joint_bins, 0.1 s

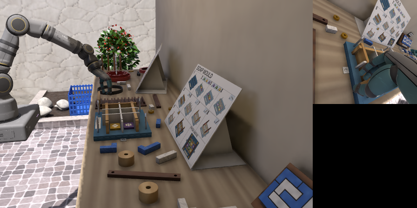R joints -45 22 -26 102 -36 49 92, 517 89 110, 3 -1 -100, 68 -74 3, 20, tips 12 23 105, 18 55 106, 3 56 105. Torso joints 533. Base. Camera 531 -1267 490, 16 93 -32, 99 -17 0

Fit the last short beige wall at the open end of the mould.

127 123 130 134 125 121 120 66 128 128 128 128 128 128 128 128 128 128 128 128 128
